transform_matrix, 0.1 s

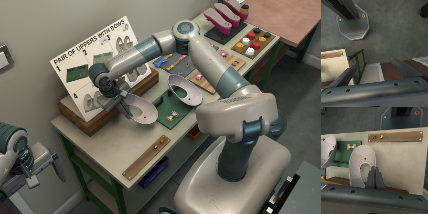R 572 -151 97, -16 -27 -95, 9 95 -29, 2. L 438 309 279, 0 0 -100, 0 100 0, 128. Base. Camera -54 382 1072, 43 -50 -75, -76 -65 0
right matrix: -0.982 0.087 -0.165 0.572 0.130 0.954 -0.269 -0.151 0.134 -0.286 -0.949 0.097; gripper: 0.002
left matrix: -1.000 -0.001 -0.002 0.438 -0.001 1.000 -0.001 0.309 0.002 -0.001 -1.000 0.279; gripper: 0.128
base: 0.000 0.000 0.000

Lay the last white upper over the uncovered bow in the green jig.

right matrix: -0.981 0.143 -0.129 0.553 0.172 0.951 -0.256 -0.186 0.087 -0.273 -0.958 0.110; gripper: 0.000
left matrix: -1.000 -0.001 -0.002 0.438 -0.001 1.000 0.001 0.308 0.002 0.001 -1.000 0.279
